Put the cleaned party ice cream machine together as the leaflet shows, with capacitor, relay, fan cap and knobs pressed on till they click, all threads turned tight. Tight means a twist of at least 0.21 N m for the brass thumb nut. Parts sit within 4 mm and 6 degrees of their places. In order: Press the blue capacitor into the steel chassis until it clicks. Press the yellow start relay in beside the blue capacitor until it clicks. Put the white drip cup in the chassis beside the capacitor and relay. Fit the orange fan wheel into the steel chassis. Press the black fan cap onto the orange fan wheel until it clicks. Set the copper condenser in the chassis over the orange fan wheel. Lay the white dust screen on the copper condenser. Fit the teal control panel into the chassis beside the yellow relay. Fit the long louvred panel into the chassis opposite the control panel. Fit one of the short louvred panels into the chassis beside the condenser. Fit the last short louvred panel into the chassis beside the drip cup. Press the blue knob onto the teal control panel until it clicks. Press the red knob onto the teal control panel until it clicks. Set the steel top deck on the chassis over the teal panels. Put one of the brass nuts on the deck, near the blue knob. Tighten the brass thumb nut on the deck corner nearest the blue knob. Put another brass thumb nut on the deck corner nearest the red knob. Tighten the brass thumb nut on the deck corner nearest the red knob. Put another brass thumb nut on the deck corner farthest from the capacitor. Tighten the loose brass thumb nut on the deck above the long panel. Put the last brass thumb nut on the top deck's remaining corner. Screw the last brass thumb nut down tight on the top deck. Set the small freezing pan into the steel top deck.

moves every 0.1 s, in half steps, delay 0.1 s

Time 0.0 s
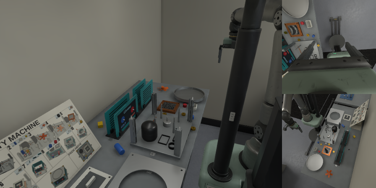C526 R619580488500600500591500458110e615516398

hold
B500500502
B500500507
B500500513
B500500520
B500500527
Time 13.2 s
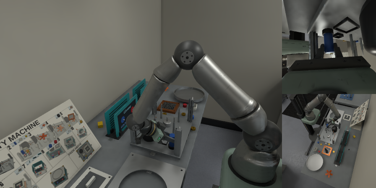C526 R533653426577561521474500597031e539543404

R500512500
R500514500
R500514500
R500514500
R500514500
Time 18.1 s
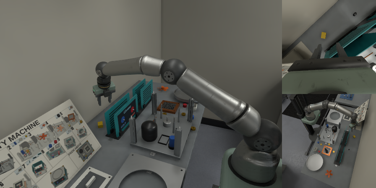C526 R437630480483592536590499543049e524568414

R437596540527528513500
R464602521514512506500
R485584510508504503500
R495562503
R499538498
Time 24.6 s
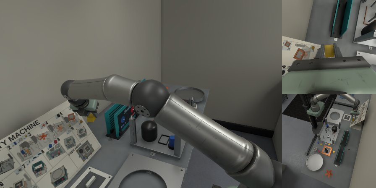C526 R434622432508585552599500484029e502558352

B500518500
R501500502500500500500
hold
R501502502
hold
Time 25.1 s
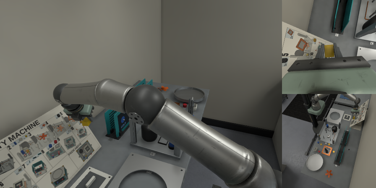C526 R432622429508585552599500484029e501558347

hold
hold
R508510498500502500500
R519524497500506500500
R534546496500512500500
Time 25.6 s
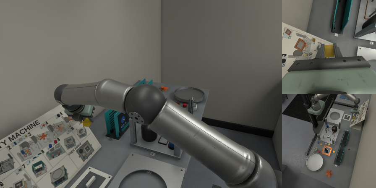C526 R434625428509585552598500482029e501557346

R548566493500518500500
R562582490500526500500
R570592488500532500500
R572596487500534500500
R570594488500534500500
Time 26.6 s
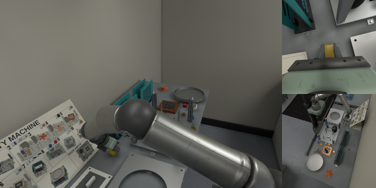C526 R461666424529585545583501444029e494566342

R500516500
hold
hold
R500504500500500500510
hold
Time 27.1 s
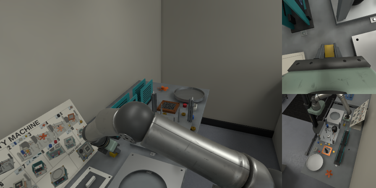C526 R461668424529585545583500444037e494567343

hold
hold
R500496500
R498490501
R500482500
R500472500
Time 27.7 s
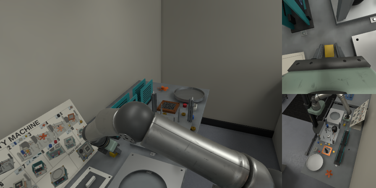C526 R461668424529585545583501445039e494567343

R500470500
R500478500
R500488500
hold
hold
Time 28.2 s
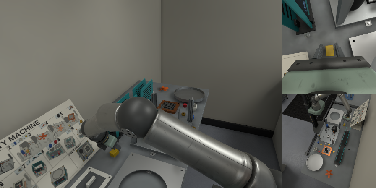C526 R461662424529585545583501444039e496563342

hold
R497492495503500496510
R493480490506500494500
R487462484517500489500
R486454482523502483500
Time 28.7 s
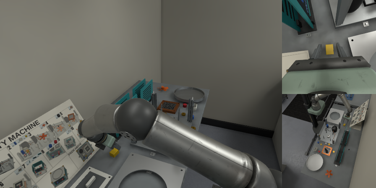C526 R460657423533580550583500444049e494564337

R488472481521502484500
R492496489515500490500
R497510495
R500514500504500498500
hold
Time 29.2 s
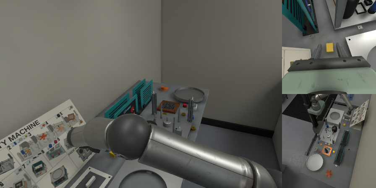C526 R458655420539571559583500444049e491569330

hold
hold
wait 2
R502508499
R502516499497500499500
R501530502
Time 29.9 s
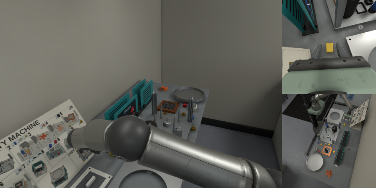C526 R458656420539571559583500444049e490569330

R502540504
R501542502
R500536500
R500528500
R500518500
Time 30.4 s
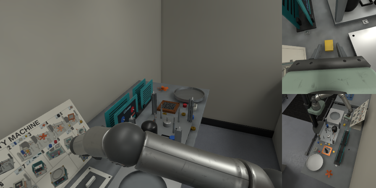C526 R458666420540571558583499444049e488576331

R502508499
hold
hold
hold
R500500500500500500460
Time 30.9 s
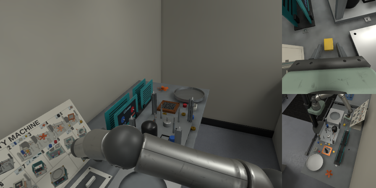C526 R458668420540571558583499444049e487577331

R500500500500500500460
R500500500500500500463
hold
R500498500
R500484500
R500462500498502501500
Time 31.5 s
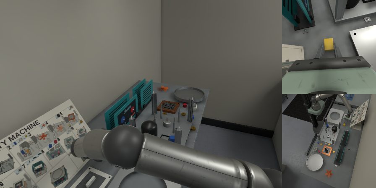C526 R458667420540571558583499444029e488576331

R504432498492510506500
R508406498484518513500
R524388499477528521500
R543386500471538527500
R565400504467544536500
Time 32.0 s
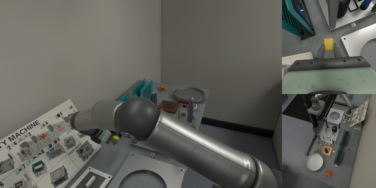C526 R464641419538585537569500428029e500555339

R583418508468548542500
R596440510471548544500
R601458515474546545500
R605474519480542547500
R611484523486542546500
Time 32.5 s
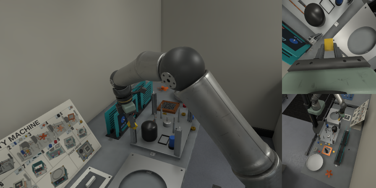C526 R490626424505600502532500405029e528533349

R615494525489542544500
R616502527493542547500
R618512531498542548500
R618524531503544548500
R609544531506546549500
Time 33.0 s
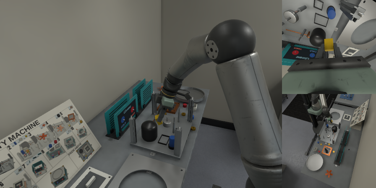C526 R522628432460592504491500400029e553524355

R596562531510544549500
R570582526513538541500
R544592520512530532500
R522580511509520520500
R507560505505510509500
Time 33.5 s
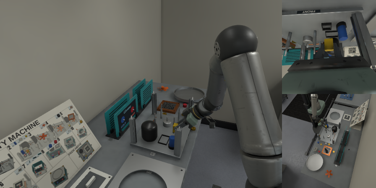C526 R539649438436572528460499409029e561532374

R497538499
R497522499
R500510500
hold
hold
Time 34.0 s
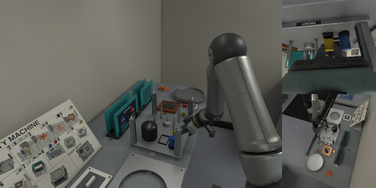C526 R539655438436571529459500409029e560535379

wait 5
R500500500498500496500
R502498499494500489500
R502498499492500484500
R502498499492500481500
R502498499491500480500
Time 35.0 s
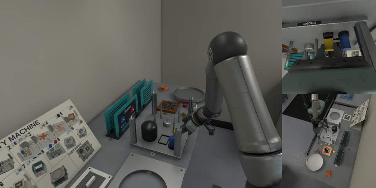C526 R539655438441576526459499409029e558534376

R504496498491500478500
R504496498489500479500
R502496499490500481500
R502496499493500483500
R502498499495500487500
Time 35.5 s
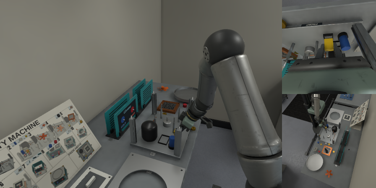C526 R540654438457588519459500409029e553532371

R502500499496500493500
R500504500498500496500
R500506500
hold
hold
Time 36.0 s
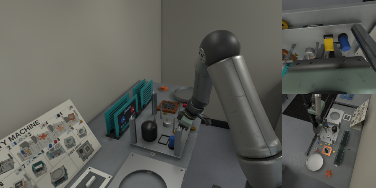C526 R540654437463592517459500409029e550532370

hold
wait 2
R500506500
R501512502
R501514502
R500512500501500502500
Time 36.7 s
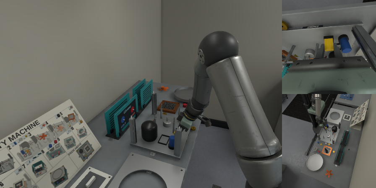C526 R540657438463592517459500409029e550533371

hold
hold
hold
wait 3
R499502498
R499498498
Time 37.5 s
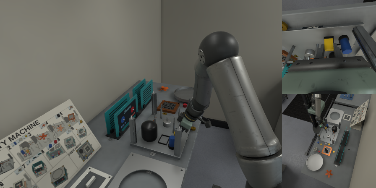C526 R540657438463591518458501409029e550533372

hold
R501498502
R503500501
R502504499
R500506500
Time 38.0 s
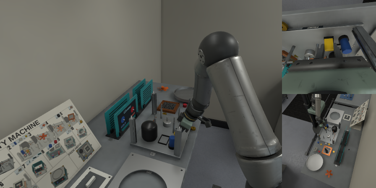C526 R541657437463591517459500409029e550533372

hold
R500502500
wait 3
R500506500
R500514500
R500520500
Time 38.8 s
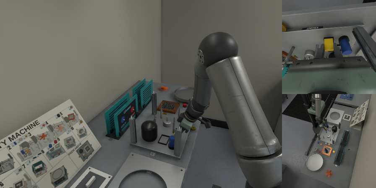C526 R540657438462591517459500409029e550533373

R500526500
hold
R502526499
hold
hold
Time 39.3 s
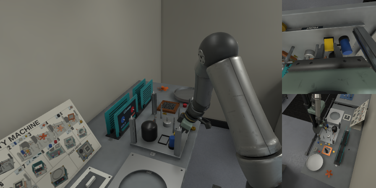C526 R540658438461590518459500409029e551534373

R502518499
R502510499
R502502499
R504496498
hold
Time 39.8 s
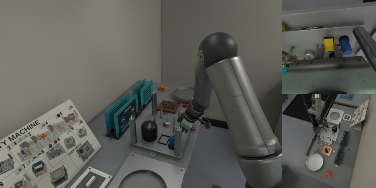C526 R540658438462591517459500409029e551534372

R500496500
hold
hold
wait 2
R500504500
R500506500
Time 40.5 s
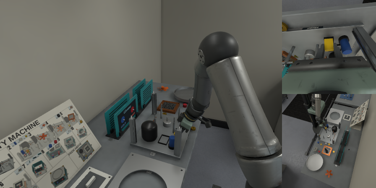C526 R541657438463591517459500409029e550533372

hold
R500502500
hold
hold
R500502500500500500510
R500502500500500500509
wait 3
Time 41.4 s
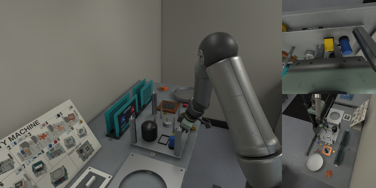C526 R541658438462591517459500409029e550533372

hold
hold
hold
R500498500
R500494500
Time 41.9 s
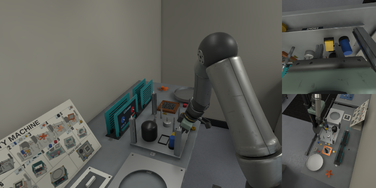C526 R541658438463591517459500409038e550533373

hold
hold
hold
hold
R500500500500500500462
hold
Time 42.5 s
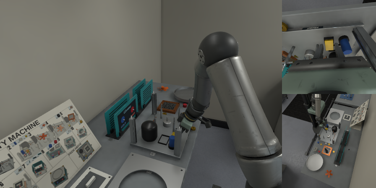C526 R541657438463591517459500409023e550533372

hold
hold
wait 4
R500500500500500500540
R500500500500500500540
R500500500500500500540
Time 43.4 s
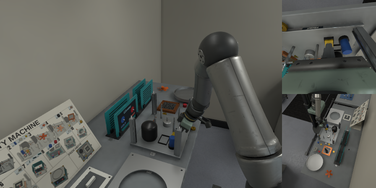C526 R541657438463591517459500409028e550533372

R500500500500500500522
hold
hold
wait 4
R500490500
R500480500
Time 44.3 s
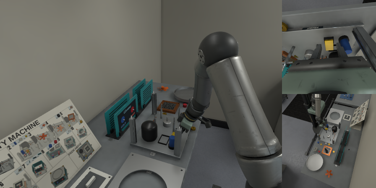C526 R541657438463591517459500409050e550533372

R500466500
R500458500
R500464500
R500478500
R500490500
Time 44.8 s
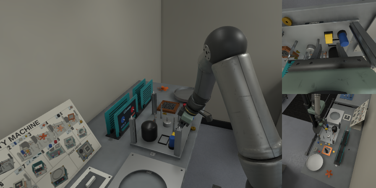C526 R541647438463591517459500409050e552529365

R500496500
hold
hold
R500486500499494498540
R499464498498484496500
R498434496497468495500
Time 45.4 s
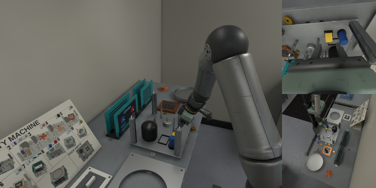C526 R541646438463591516460500408055e552528365

R500410496498452492500
R502400495499440489500
R503398494498432488500
R506402494500430487500
R508406494501430488500
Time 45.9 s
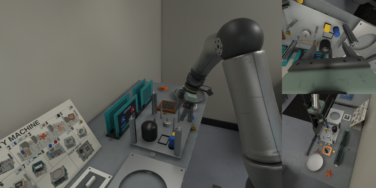C526 R541619436469595496514500401090e556524357

R508408494503428489500
R510410497505428488500
R512410496506430490500
R516410496507432492500
R520416496508438494500
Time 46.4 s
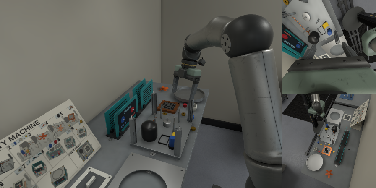C526 R544593435486598486573500431090e559522353

R522428495506448494500
R524454494504464495500
R522478495504480498500
R512492498500490500500
hold
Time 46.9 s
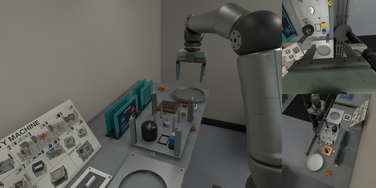C526 R550579433495599488593500462090e562521351

hold
hold
hold
R496516502502508499460
R491534505505518497460
R485558506510532497460
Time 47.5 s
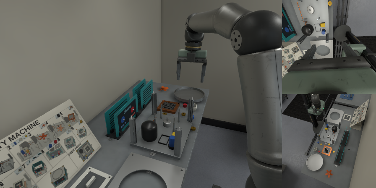C526 R550582434495599488591500459066e561521351

R481578510513548495489
R479586511515558490500
R479588511516564487500
R483584511516568487500
R485582510514568484500
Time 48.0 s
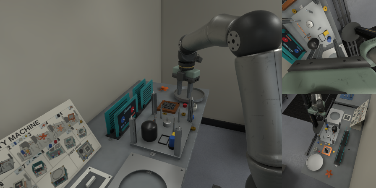C526 R544604437501600503559501419040e556521349

R484580508510566481500
R483580507509566482500
R485582506506568481500
R484586504503566480500
R481590503501562481500
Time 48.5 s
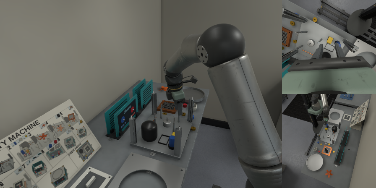C526 R540627439522598503499504400040e537531358

R483588502501556484500
R488574502501538488500
R494554501499520494500
R497532499
R498520501
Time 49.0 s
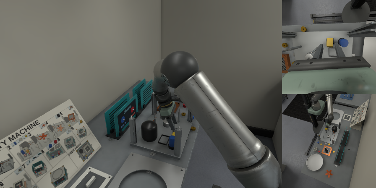C526 R537646439532594493463506407040e523544366

hold
hold
hold
hold
hold
R500506500502500504500
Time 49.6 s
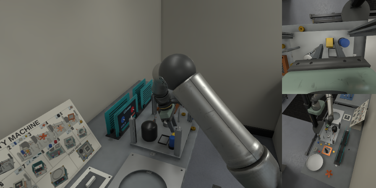C526 R537648439532594493463506407040e523545367

R500514500504498507500
R502526499503498510500
R500536500503498510500
R500540500
R501538497
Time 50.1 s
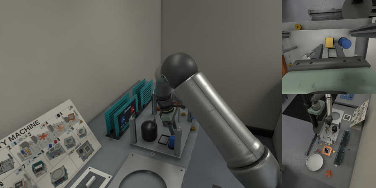C526 R537654439526596496464505407040e524545368

R500528500
R498516501
hold
R500502500
hold
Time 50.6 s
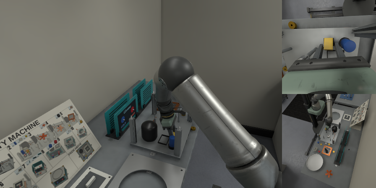C526 R537660439526597496464506407040e523548370

hold
R500500500500500500460
hold
hold
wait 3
R500486500
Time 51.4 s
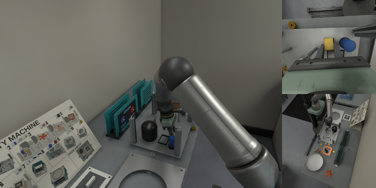C526 R537660439526597496464506407029e523548370

R500468500501498502500
R498444501505500509500
R496426502507500517500
R496422500512502536500
R497430499517502554500
